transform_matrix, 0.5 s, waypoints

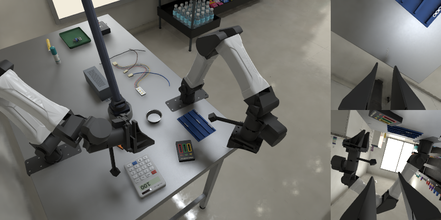R 261 6 145, -1 96 -27, -89 -13 -44, 42. L 360 294 45, -1 -2 -100, -50 87 -1, 28. Camera 670 -161 814, -56 32 -76, 49 87 0
right matrix: 0.457 -0.890 -0.006 0.261 -0.240 -0.130 0.962 0.006 -0.856 -0.438 -0.273 0.145; gripper: 0.042
left matrix: -0.867 -0.498 -0.009 0.360 -0.497 0.867 -0.016 0.294 0.016 -0.009 -1.000 0.045; gripper: 0.028

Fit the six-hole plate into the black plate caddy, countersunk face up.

right matrix: 0.558 -0.830 -0.012 0.260 -0.192 -0.142 0.971 0.004 -0.807 -0.540 -0.238 0.149; gripper: 0.037
left matrix: -0.865 -0.501 -0.007 0.360 -0.501 0.865 -0.007 0.295 0.010 -0.002 -1.000 0.040; gripper: 0.015
